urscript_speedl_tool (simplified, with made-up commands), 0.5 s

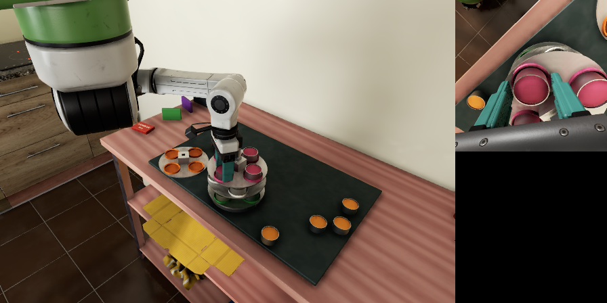R 2 535 638, 0 100 0, -30 0 95, 57. Base. Camera 684, 1 59 80, 100 -2 0

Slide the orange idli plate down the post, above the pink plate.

speedl(in_tool([0.013, 0.038, -0.054, 0.00, 0.00, 0.02]), a=5)
rq_move(121)
set_base([0.000, 0.000, 0.000])
